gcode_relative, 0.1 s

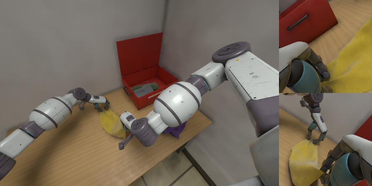R 435 -10 948, 17 6 -98, 94 29 18, 0, tips 21 52 151, 31 69 154, 6 66 153. L 699 162 821, 1 -1 -100, -31 95 -1, 18, tips 21 -38 153, 30 -77 154, 6 -76 154. Base. Head -12 45. Camera 113 -17 1546, 69 -15 -71, -21 -98 0

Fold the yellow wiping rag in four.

T2 G91 G1 X0.0 Y0.0 Z0.0 A0.0 B0.0 C0.0 S0.0
T2 M100 (thumb) 0.6 -4.4 -1.4
T2 M100 (index) 0.0 2.8 -1.0
T2 M100 (middle) 0.3 1.6 -0.5
